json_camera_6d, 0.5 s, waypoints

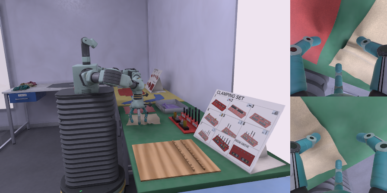R -41 167 1440, 5 100 9, -83 9 -55, 86, tips 0 -52 147, 44 25 146, -44 25 147. L -55 114 1694, 3 95 31, 90 11 -41, 86, tips 0 51 146, 44 -25 146, -44 -25 146. Base. Camera 486, -3 -98 -20
{"right": {"position": [-0.041, 0.167, 1.440], "rotation": [0.558, 0.046, -0.829, -0.829, 0.085, -0.553], "gripper": 0.086, "thumb": [0.000, -0.052, 0.147], "index": [0.044, 0.025, 0.146], "middle": [-0.044, 0.025, 0.147]}, "left": {"position": [-0.055, 0.114, 1.694], "rotation": [0.427, -0.295, 0.855, 0.904, 0.106, -0.415], "gripper": 0.086, "thumb": [0.000, 0.051, 0.146], "index": [0.044, -0.025, 0.146], "middle": [-0.044, -0.025, 0.146]}, "base": [0.000, 0.000, 0.000]}

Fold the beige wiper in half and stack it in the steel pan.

{"right": {"position": [-0.038, 0.166, 1.438], "rotation": [0.559, 0.048, -0.828, -0.828, 0.076, -0.555], "gripper": 0.094, "thumb": [0.000, -0.055, 0.147], "index": [0.048, 0.027, 0.146], "middle": [-0.048, 0.027, 0.147]}, "left": {"position": [-0.054, 0.113, 1.695], "rotation": [0.436, -0.300, 0.849, 0.900, 0.119, -0.420], "gripper": 0.094, "thumb": [0.000, 0.055, 0.147], "index": [0.048, -0.027, 0.146], "middle": [-0.048, -0.027, 0.146]}, "base": [0.000, 0.000, 0.000]}
